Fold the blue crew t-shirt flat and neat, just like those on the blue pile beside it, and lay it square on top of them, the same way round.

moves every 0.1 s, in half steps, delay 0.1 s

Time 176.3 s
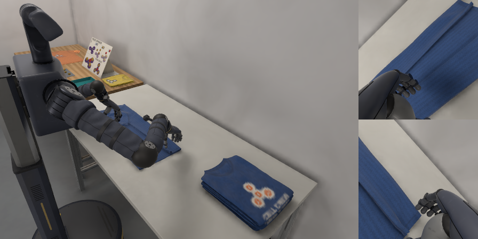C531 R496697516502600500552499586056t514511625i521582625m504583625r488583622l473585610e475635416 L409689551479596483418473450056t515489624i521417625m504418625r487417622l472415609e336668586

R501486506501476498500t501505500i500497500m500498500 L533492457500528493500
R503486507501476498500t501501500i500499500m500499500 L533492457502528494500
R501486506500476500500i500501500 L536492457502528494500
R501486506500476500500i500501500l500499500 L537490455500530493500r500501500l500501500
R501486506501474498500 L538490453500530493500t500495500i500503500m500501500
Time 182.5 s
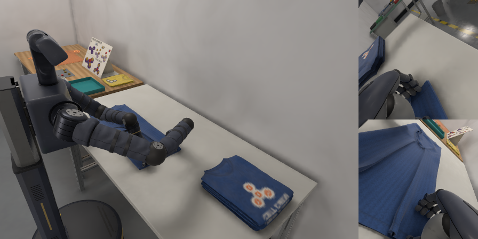C531 R498710525503600502438500579051t515514625i521580625m504579626r488580622l473582610e482652437 L459711492503600502436500576050t515486624i521421626m504421625r487420622l472418609e391684566

R500508500 L500506500
R500508500 L500506500
L500506500t501500500
R500508500t499501500
Rt499501499 L502506501
Ri500499500
L499508502
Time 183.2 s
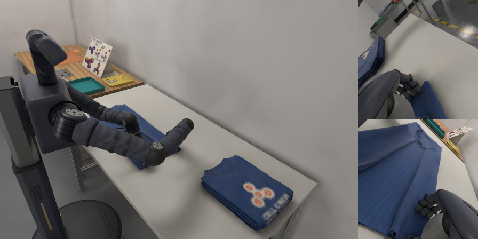C531 R498711526503600502438500579051t515514624i521579625m504579625r488580622l473582610e482652437 L459711492503600502436501577050t515486624i521421625m504421625r487420622l472418609e390685566

Li500499500
R501508498t500501500
Rt500504500i500498500m500499500r500494500l500494500 L500506500t500496500i500502500m500501500r500507500l500507500
Rt501512499i500494499m500497499 Lt501489499i500506500m500503500
R501510498t501520498i500490499m500494499r500495500 Lt501481497i500510499m500505499
Rt502518497i500490499m500494499r500497500l500498500 L501508503t501483497i500510499m500505499r500503500l500503500
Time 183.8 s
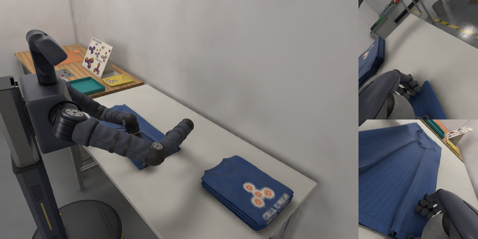C531 R498711526503600503438500579046t515517624i521578625m504578625r488575622l473577610e482653437 L459711492504600502436501576045t515483624i521422625m504422625r487425622l472423609e390685566

R500508500t501515497i500490499m500494499r500496500l500496500 Li500508499m500505500r500504500l500504500
Rt500504499i500494499m500495500r500494500l500494500 Lt500498500m500504500r500506500l500505500
R501508498t500499501i500497500m500498501r500496500l500496500 Lt500501501i500502500r500504500
Rt500493502i500501501m500501501r499500500l500501500 Lt500506502i500499501m500500501r500499500l500499500
Rt499488503i500504501m500504501r500504500l500504500 Lt500510502i500496501m500498501r500496500l500496500
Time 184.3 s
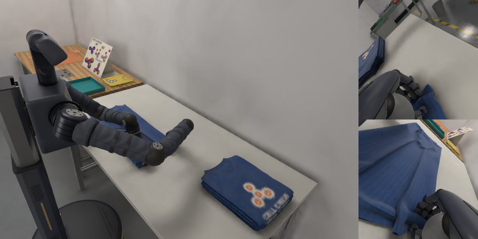C531 R498712526503600503438499579019t516534621i521568624m504569624r488569622l473571610e482653437 L459712492504600502436501577023t516468622i521432624m504429624r487431622l472429609e390685566

R501510498t499487503i500505501r500505500l500505500 Lt500510502i500495501m500497501r500495500l500495500
Rt499488502i500506501m500504501 Lt499509501i500494501
Rt500489501i500505501 L500508500t500507501m500497501
Rt500490501i500505501m500502501 Lt500506500i500495501
hold
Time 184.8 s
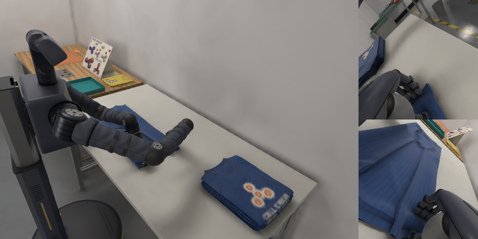C531 R498711526503600503438500579035t515522624i521572625m504573625r487574622l473576610e482653437 L459711492504600502436501576036t515479625i521428625m504427625r487426622l472424609e390685566

R502510497t501502500i500499500m500499500r500494500l500494500 Lt500499499i501499500m500501500r500502500l500502500
Rt501511498i500495499m500497499 Lt501494500i500502500r500506500l500506500
Rt502519496i500491498m500496498 L502508501t501486498i500506499m500503499
Rt502520496i500490498m500495499 Lt502480496i500509498m500504499
Rt502521494i500488497m500494499r500499500l500499500 Lt502474492i500514497m500507499r500503499l500502500
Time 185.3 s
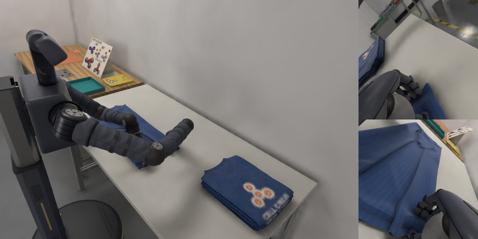C531 R498711526503600503438500579027t515528623i521570625m504571624r487568622l472570610e482653437 L459711492504600502436501577032t515476624i521429625m504428625r487431622l472429609e390685566

Rt501513496r500498500l500497500 Lt501483495m500506499r500503499l500503500
R501508498t501508498i499492499m500496500r500496500l500496500 Lt501489496i500509498m500505499r500504500l500504500
R501508498t500501501i499496500r500496500l500496500 Lt500497500i500504500m500503500r500505500l501505500
Rt499498502i500497501m500499501r500496500l500496500 L502508501t500502502i500501501r500505500
R501510498t499496502i500498501r500496500l500496500 L502508501t499504502i500500501m500500501r500504500l500503500
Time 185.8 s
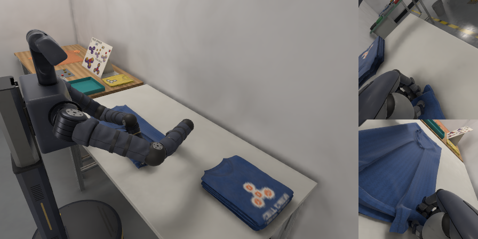C531 R498712526503600503438499579007t516542620i521562624m504565624r487565622l472566610e482653437 L459712492503600502436501577005t517458620i521440623m504436623r487435622l472434609e390685566

Rt499496502i500499501r500496500 Lt499505502m500500501r500504500l500503500
Rt499496501m500499500r500496500l500497500 Lt499505502i500498501
Rt500496501m500500501r500498500l500499500 Lt499505502r500502500
Rt500494501i500502500m500501501r500502500l500502500 Lt499506502i500496501m500499501r500498500l500497500
Rt500492502i500504501m500502501r500505499l500506500 Lt499508502i500494501m500498501r500495500l500494500
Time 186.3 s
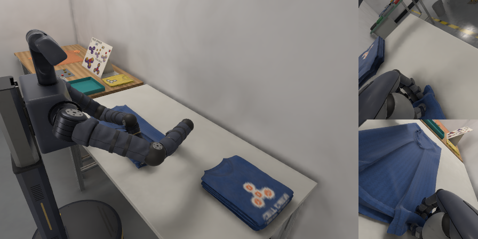C531 R498712526503600503438499579011t515537623i521561625m504564624r487560622l472561610e482653437 L459712492504600502436501577010t516463623i521441624m504437624r487440622l473438609e390685566

Rt499492502i500505501r500506499l500506500 Lt500508501m500497501r500494500l500494500
Rt499492502m500502501 Lt500507501i500494501
Rt500492502i501505501m500502501 Lt500506501i500494502m500497501
R501510498t500495501i501503500m500500501r500499500l500499500 L501508503t500499500i500497501m500499500r500505500l500505500
Rt500495501m500499500 Lt501492499i500501500m500501500
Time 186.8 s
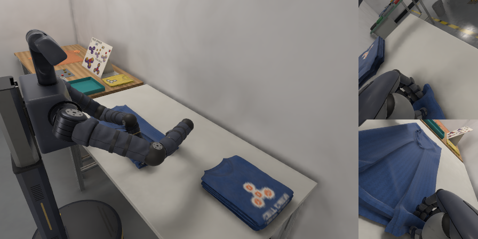C531 R498711526503600503438500579018t515531624i521564625m504565625r487566621l472568610e482653437 L459712492504600502436501577020t515471624i521437624m504435625r487434622l472432609e390685566

Ri500501501 Lt502486497i500504499m500503500
Lt502485495i500506498m500504499
Rt500499500i500501500m500499500r500495500l500495499 Lt502482493i500509497m500506498r500502499l500501500
Rt501511497i500496498m500496499r500494500 Li500508498l500502500
Rt502521493i499490497m500493498 Lt501489496
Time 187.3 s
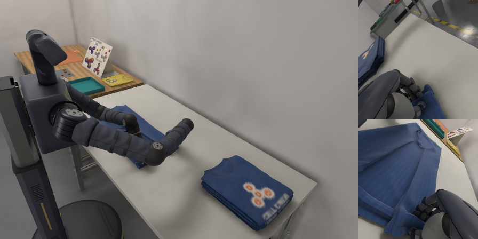C531 R498711526503600503438500579019t515530624i521564625m504564625r487564621l472565609e482653437 L459712492503600502436501577004t516458621i521440624m504438624r487439622l472437609e390685566

Rt503526490i499487496m500492497 L500508500t501491497r500502500
Rt503523490i499488496m501493497l501499500 Lt502484493i500510497m500505499l500501500
Rt503522490i500488496m501493498r500499500l501498500 Lr500502500l500501500
R504510498r500498500 Lt501485494r500502500l500501500
Rt503519491r500497500l500498500 Lt501487495i499508498l500501500
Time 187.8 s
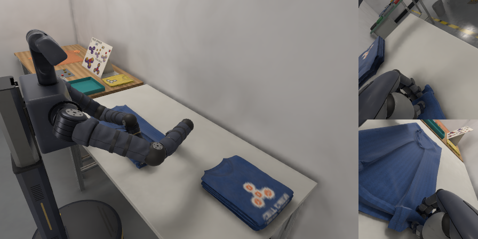C531 R498712526503600503438500579004t516541621i520560624m504560624r487560621l473561609e482653437 L459712492504600502436501576003t516458621i521441624m504439624r487441622l472440609e390685566

R501512498t502516493i499489497l500498500 Lt501489496r501502500l500501500
Rt501513495i499491497m500494498r500497500 Lt500491497i500507498m501504499r501502500l500501500
Rt502519492i499488496m500493497 Lt501484494i500510497m501505499r500502500l500501500
Rl500499500 Lt502484493
Rt503524489i500486495m500491497 Lt502477489i499514495m500508497r500502499l500501500
R502510497t503525488i500485495 Lt503475488i499516494r500503499l500501500
Rr501497499 L502508501m500508497
Rt503525487i499484494m501490496l500499500 Lt503475487m500508497l500501500
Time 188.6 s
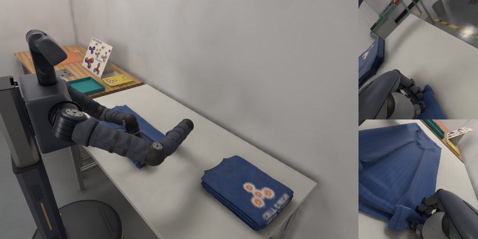C531 R498712526503600503438499579003t516541622i522560625m504559625r487558622l473558609e482653437 L459712492504600502436501577002t516458622i520441625m504441625r487444622l472442609e390685566

R502512497t503526487r500496499 Lt503474486i500517493m500509496l500502500
Ri498484494 Lr500502500
Rm500490496
Ri499483494l500499500
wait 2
Rt503527487m500490496
hold
Ri499483493r501497499
Ri499482493r501496499l500499500
R501506498t503528486m501489495 L499502502
R501494498 L499490502
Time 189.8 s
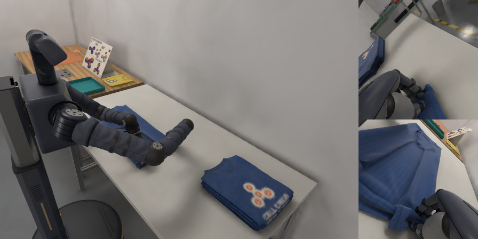C531 R498711526503600503438499579003t516541623i521560625m503558625r487556622l473556609e482653437 L459712492504600502436501577001t517457622i523441625m503441625r487445622l472444609e390685566

R503484499497500501500 L501480503501500503500
R502474501 L499472502t502474487i497518493
R497466505499500497500 L497466505
R493460507503500495500 L494458508501500498500
R492456509504500493500 L491456511504500498500m501509497r500501500l501501500
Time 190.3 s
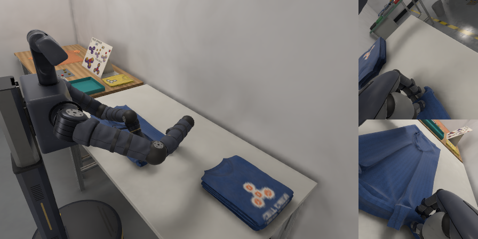C531 R498706526503600502438501579003t516541623i521560625m504558625r487555622l472555609e482651437 L459706493502600502436500577001t516457622i520440625m503442625r487446622l472444609e392683566

R491454511504500493500 L491456511505500496500
R489454512503500495500 L491454511t503474486i500519492
R491454511503500495500 L491454511502500497500i500520492m501509496r501501500
R493464507505500496500e504480493 L493464507
R496484502
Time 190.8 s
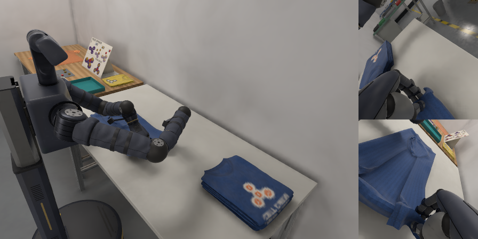C531 R496694529509599506438501579003t516541623i521560625m504558625r487555622l472555609e484646435 L457694496505600505436500577001t516457622i519440625m504442625r487446622l473445609e395678569

hold
hold
hold
R499500502
hold
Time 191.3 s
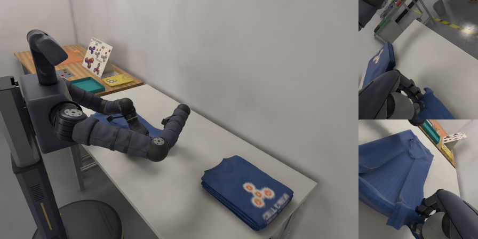C531 R495692529509599507438500579003t516541623i521560625m504558625r487555622l472555609e484645434 L456692496506600505436500577001t516457622i519440625m504442625r488447622l473445609e396678570

hold
hold
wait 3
R489476512502500497500 L491476511501500498500
R478452526503500495500 L481452521501500496500
R473442530503500495500 L475444527499500494500
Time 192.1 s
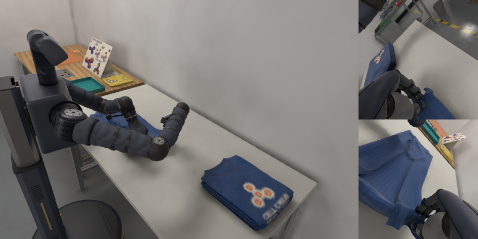C531 R494688531511599508438500579003t516541623i521560625m504558625r487555622l472555609e484644435 L455688498507600506436500577001t516457622i519440625m504442625r488447622l473445609e396677570

R474444528502500497500 L474446528498500496500
R476446529502500497500 L476448529499500497500
R476446529503500495500 L476448529
R474448531503500495500 L474448531498500499500e498462542
R472450532504500498500 L472450534498500496500e494452552
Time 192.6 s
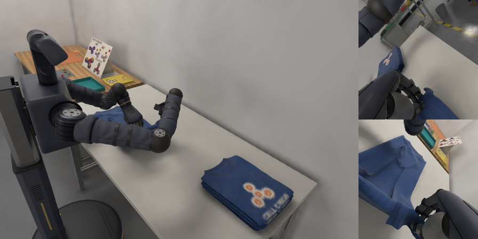C531 R487674539515598511438501579003t516541623i521560625m504558625r487555622l472555609e485638440 L448673505510599504436503577001t516457622i519440625m504442625r488447622l473445609e395672577

R469452535504500498500 L471452536e491448557
R469454535503500495500 L469454535498500499500e487450552
R471456536503500495500 L471454536498500499500e483466539
R468458537503500495500 L469456535498500499500
R467458538e498468535 L468458537499500497500
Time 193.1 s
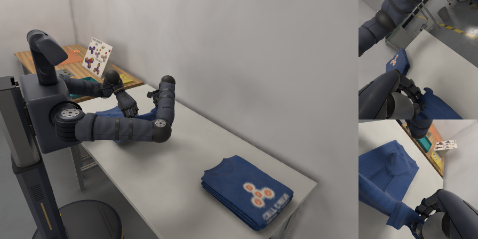C531 R479661549518597514438500579003t516541623i521560625m504558625r487555622l472555609e486632448 L440660515513599503436506577001t516457622i519440625m504442625r488447622l473445609e392660591

R467458538504500498500 L468460541499500497500
R466462540505500496500 L468462541498500499500
R466464540503500495500 L466464540498500499500
R466466540503500495500 L465466542499500497500
R465468542505500496500 L465468542499500497500
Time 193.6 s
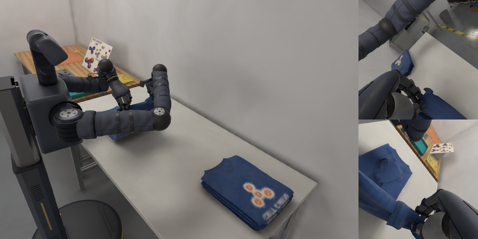C531 R470650560521596516438501579003t516541623i521560625m504558625r487555622l472555609e485625458 L431650526516599501436509576001t516457622i519440625m504442625r488447622l473445609e385656599

R464470543505500496500 L465472542498500499500
R464472543503500495500 L464474543498500499500
R464476543503500495500 L464476543498500496500
R462478542 L464476543
R462478542505500496500e482478541 L464478543498500499500
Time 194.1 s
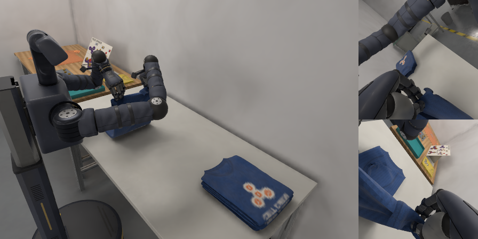C531 R461643572525595519438500579003t516541623i521560625m504558625r487555622l472555609e481620470 L422643538519598500436513576001t516457622i519440625m504442625r488447622l473445609e373653607

R466482540e482478538 L468482541
R479490524502500497500 L479490524500500500500
L492498509
R501500498
hold
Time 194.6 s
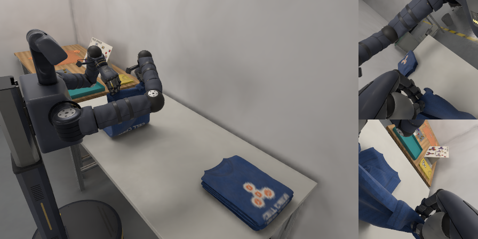C531 R455640579527594521438501579003t516541623i521560625m504558625r487555622l472555609e478616478 L416639545520598499437514576001t516457622i519440625m504442625r488447622l473445609e363652610

hold
hold
hold
R500500500
hold
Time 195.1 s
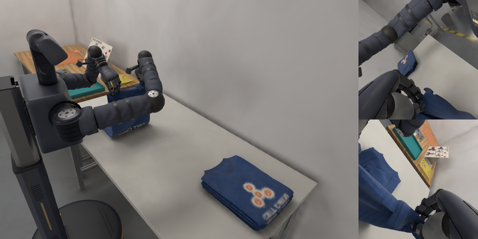C531 R455640579527594521438500579003t516541623i521560625m504558625r487555622l472555609e478616478 L416639545519598499436513576001t516457622i519440625m504442625r488447622l473445609e363652610

hold
hold
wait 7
R490512515499500502500 L487516513497498498500
R481528528497500501500 L475532527495498497500
R473536537 L469538535495500497500e419544499
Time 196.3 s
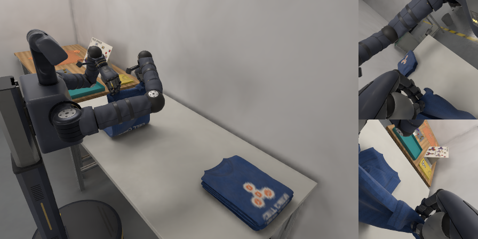C531 R454641580527594521438500579003t516541623i521560625m504558625r487555622l472555609e477616479 L415641545520598498436514576001t516457622i519440625m504442625r488447622l473445609e360654611

R471534536498500499500 L469536535495500497500e418540493
R473534533498500499500 L472534532495500497500
R474534531498500499500 L474534531496500499500
R473536530498500499500 L473536533496500499500
R474532531498500496500 L474534531
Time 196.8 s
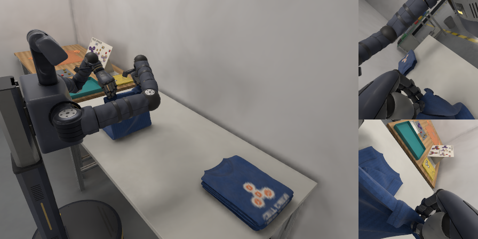C531 R447651589527594518438503579003t516541623i521560625m504558625r487555622l472555609e472620489 L408651554523597494436520575000t516457622i519440626m504442625r488447622l473445609e337664609

R482520519 L482522519
L494506506500500500500
hold
hold
hold
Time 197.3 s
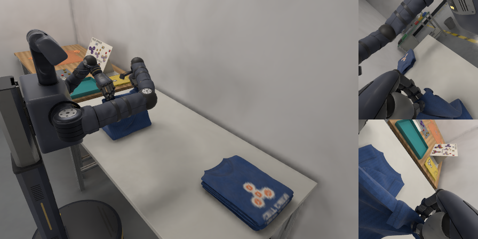C531 R443655593529594517438505579003t516541623i521560625m504558625r487555622l472555609e469621493 L404655559523597492437521574000t516457622i519440626m504442625r488447622l473445609e326666606

hold
hold
hold
R503500499 L502500497
R503500499 B500500502
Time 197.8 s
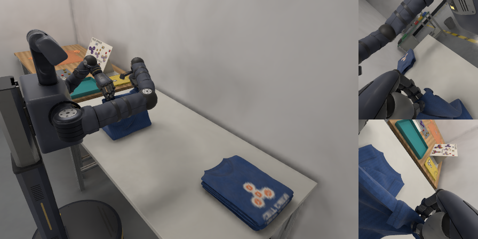C531 R443655593529594517438505578003t516541623i521560625m504558625r487555622l472555609e469621493 L404655559523597492437521574000t516457622i519440626m504442625r488447622l473445609e326666606

R503500499 L503500499498502499500 B500500503
R502498497500502500500 B500500505
R506498494 L502500497 B500500506
R507500493500502500500 L505500496 B500500508
R509500494 L508498496502502501500 B500500509
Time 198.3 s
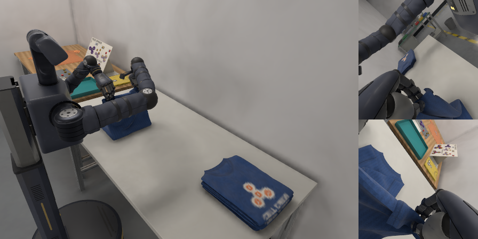C531 R443655594529594517438504578003t516541623i521560625m504558625r487555622l472555609e469621493 L404655559524597491436522574000t516457622i519440626m504442625r488447622l473445609e326667605

R510500492500502500500e507494490 L508498496500504500500 B500500511
R515500489500504500500 L509500494500504500500 B500500512
R517498487500506500500 L510500493501504498500 B500500513
R518498486500506500500 L513500492501504498500 B500500514
R522498484500504500500 L516500492500506500500 B500500515
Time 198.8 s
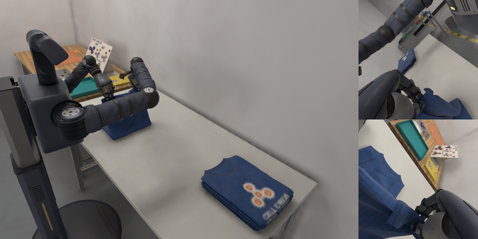C531 R442655595528594518437504578003t516541623i521560625m504558625r487555622l472555609e471621495 L403655559524597492436522574000t516457622i519440626m504442625r488447622l473445609e325667605

R523500483500506500500 L516500489500506500500 B500500516
R525500481500506500500 L516498490500506500500 B500500517
R526500480500506500500 L518498491500506500500 B500500519
R527500480500506500500 L519500490500506500500 B500500520
R529500478500508500500 L520500488500508500500 B500500521
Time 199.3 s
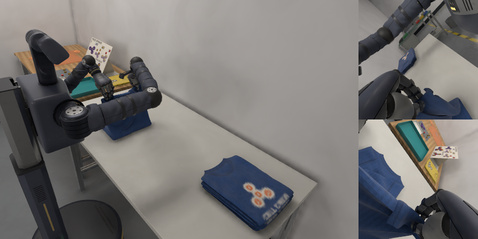C531 R441655595528594518436504577003t516541623i521560625m504558625r487555622l472555609e474621497 L402655560524597493435522573000t516457622i519440626m504442625r488447622l473445609e324667604

R531500477500508500500 L522498487500508500500 B500500521
R534500474500508500500e520496472 L525498485500508500500 B500500521
R536500473500510500500e520490470 L525500485500508500500 B500500522
R536498474500510500500e519496471 L525500485499508499500 B500500523
R534498475500508500500e518502473 L524500484499510499500 B499500524
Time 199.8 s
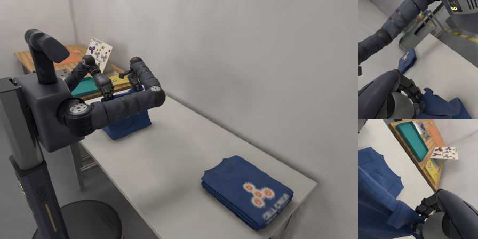C531 R440655595528594518436504577003t516541623i521560625m504558625r487555622l472555609e478621499 L402655560524597493435521573000t515457622i519440626m504442625r488447622l473445609e324668602

R536500474499508499500e519496471 L524498485500510500500 B499500524
R538500470499510499500 L525500485500508500500 B500500525
R538498471500510500500 L526500484501508499500 B500500525
R539500472500510500500 L529500485500510500500 B500500524
R541502471498510501500 L528500484500510500500 B500500524
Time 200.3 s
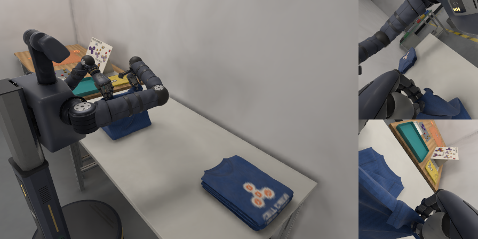C531 R440655596528594518436504576003t516541623i521560625m504558625r487555622l472555609e482621502 L402655560524597493434522572000t515457622i519440626m504442625r488447622l473445609e323669599

R540500470500510500500 L528498483500510500500 B500500525
R540500470500510500500 L528498484500510500500 B500500525
R539498472500510500500 L527500483500510500500 B500500524
R541498471500510500500 L527500483500510500500 B500500524
R540500470500510500500 L528500484500510500500 B500500524
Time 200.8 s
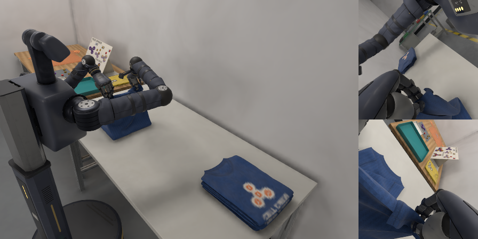C531 R440655596528594518436504577003t516541623i521560625m504558625r487555622l472555609e486622504 L402655560524597492435521573000t515457622i519440626m504442625r488447622l473445609e322668596

R538500470500510500500 L528500484501510497500 B500500523
R538500471499510498500e518496465 L526498486501510497500 B500500522
R539500472499510498500e518492464 L526498484500510500500 B500500522
R535500473500510500500 L526500485500508500500 B500500522
R534500474498508501500 L524500486500508500500 B500500521
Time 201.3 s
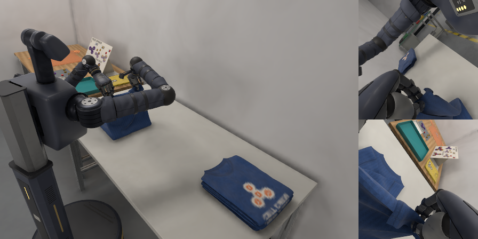C531 R441655595528594518437504577003t516541623i521560625m504558625r487555622l472555609e489621505 L403655560524597492436522573000t515457622i519440626m504442625r488447622l473445609e322668593

R534498475498508501500 L523500488500508500500 B500500519
R535498475500510500500 L522500486500508500500 B500500518
R532500475500508500500 L521500485500508500500 B500500518
R529500477500508500500 L520498486500508500500 B499500517
R527500478500508500500 L519500489500508500500 B499500515
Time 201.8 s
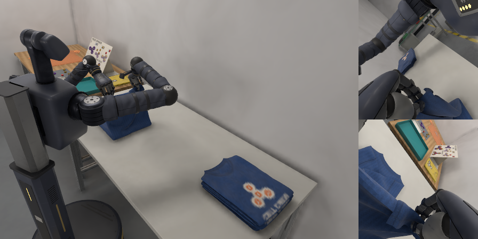C531 R442655594528594517437504578003t516541623i521560625m504558625r487555622l472555609e491622506 L403655559524597492436522574000t516457622i519440626m504442625r488447622l473445609e322667590

R528498479500506500500 L519500489500506500500 B500500514
R525500482499506498500 L518498490500506500500 B500500513
R523502483499506498500 L518498490499506498500 B500500512
R522500484500506500500 L513500490499506498500 B500500511
R517498484500504500500 L511500491500504500500 B500500509
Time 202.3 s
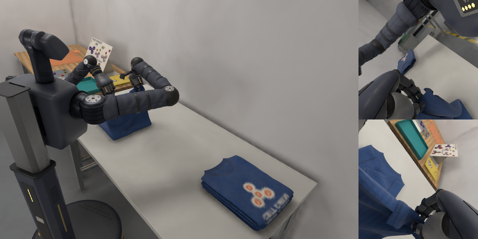C531 R443655593529594517438505578003t516541623i521560625m504558625r487555622l472555609e493622505 L404655559524597492437522574000t516457622i519440626m504442625r488447622l473445609e322666588

R516500487500504500500 L512500493500504500500 B500500507
R515500488500504500500 L510500494500504500500 B500500506
R514500491500504500500e505492485 L509500495 B500500505
R510500492 L507498495500502500500 B500500504
R506498493500502500500 L505500496
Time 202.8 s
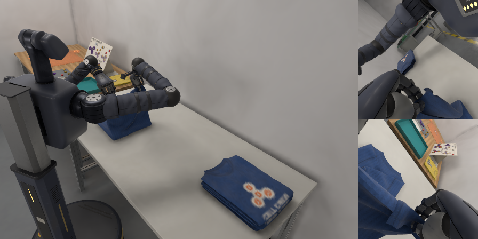C531 R444655592528594517439504579003t516541623i521560625m504558625r487555622l472555609e494622504 L405655558524597491437522575000t516457622i519440626m504442625r488447622l473445609e322666587

R507498495500502500500 L503500497500502500500
R506498498 L504500499
R505500496500502500500 L504500499
hold
hold
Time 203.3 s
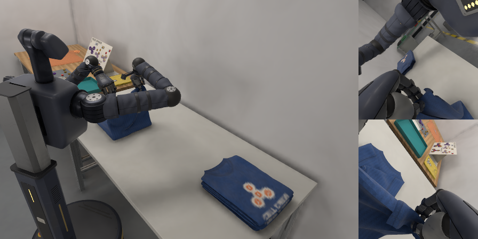C531 R446655591529594517440504580003t516541623i521560625m504558625r487555622l472555609e495622503 L406655558524597491438522575000t516457622i519440626m504442625r488447622l473445609e323665586

hold
hold
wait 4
R488502515 L488504513499500498500
R477506530497500499500 L476506528497500499500
R471508538497500497500 L469508537497500497500
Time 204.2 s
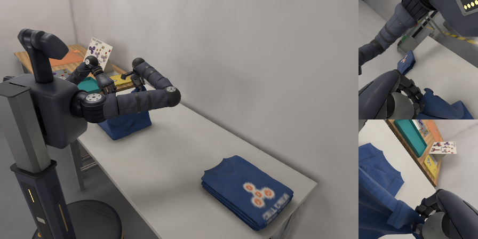C531 R445655592529594517440504580003t516541623i521560625m504558625r487555622l472555609e494622504 L405656559524597491438522575000t516457622i519440626m504442625r488447622l473445609e322666586

R470508539497498497500 L469508537497500497500
R471508536 L469506533497500497500
R474508533499500498500 L473508531497500499500
R477514530499500498500 L475514531496500500500
R479522529 L477522530
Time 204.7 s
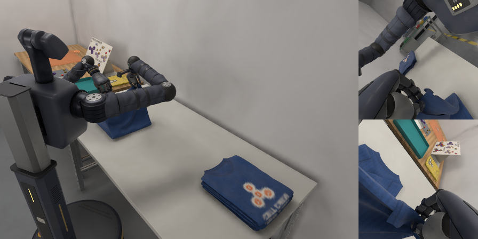C531 R437658602530594514440508579003t516541623i521560625m504558625r487555622l472555609e489622517 L397658568526596488439526575000t516457622i519440626m504442625r488447622l473445609e313668586

R479526529497500499500 L478526527497500499500
R478526527 L477526525497500499500
R477526525 L477526525497500499500
R477524525499500498500 L478524527497500497500
R479524525e477502530 L478526527495500498500
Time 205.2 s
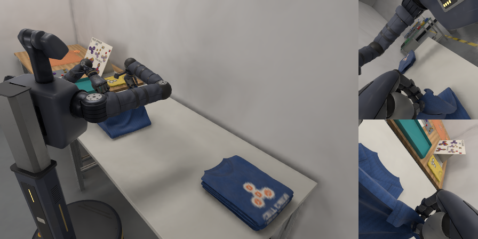C531 R431664610531594512440509579003t516541623i521560625m504558625r487555622l472555609e483625525 L391664576528595485439529574000t516456622i519440626m504442625r488447622l473445609e306671583

R479524525 L479524525
R487514516500500500500 L488514515
L495504504
R502498499
hold
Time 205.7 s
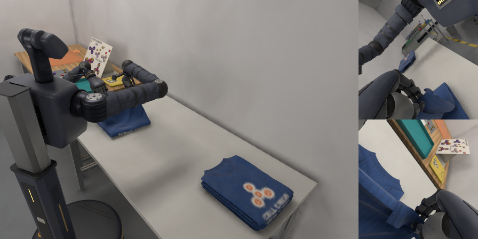C531 R427669615532594511440511579003t516541623i521560625m504558625r487555622l472555609e479626530 L387669581529594483440532573000t516456622i519440626m504442625r488447622l473445609e302673581

hold
hold
R501500502
hold
hold
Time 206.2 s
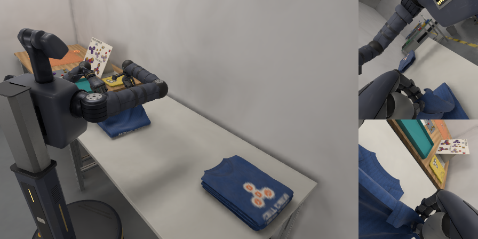C531 R428669615532594511440511579003t516541623i521560625m504558625r487555622l472555609e479626530 L387669581529594483440531573000t516456622i519440626m504442625r488447622l473445609e302673581

hold
R491510510497500499500 L491510510497500499500
R482520521 L482520520
R480524527497500499500 L475524524497500499500
R480524527 L474524522497502497500
